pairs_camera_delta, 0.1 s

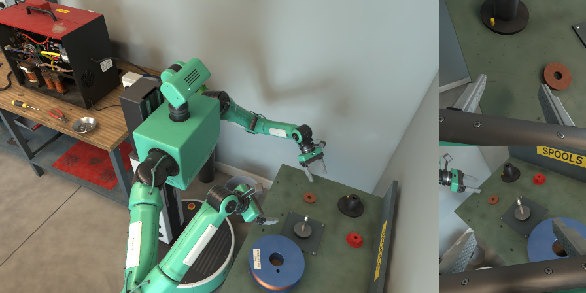R 154 196 1075, 71 20 68, 37 72 -59, 110. L 455 133 1496, 38 92 9, -84 38 -38, 75. Base. Camera 1204, 0 -71 -70

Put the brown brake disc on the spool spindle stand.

R: position x=+0 y=+0 z=+0 rotation rx=+0.0 ry=+0.0 rz=+0.0 | L: position x=-14 y=+7 z=-8 rotation rx=+0.0 ry=-0.4 rz=-0.3 | base forward=+0 left=+0 turn_left=+0.0
